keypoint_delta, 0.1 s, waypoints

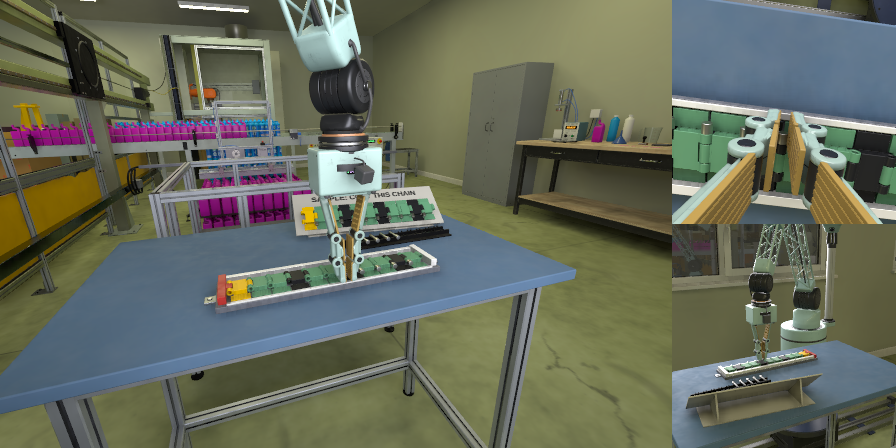R 13 284 581, 0 100 0, -95 0 -31, 9. Camera 324, -1 31 95, 100 3 0

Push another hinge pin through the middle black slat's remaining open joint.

R500500500506500505494500501
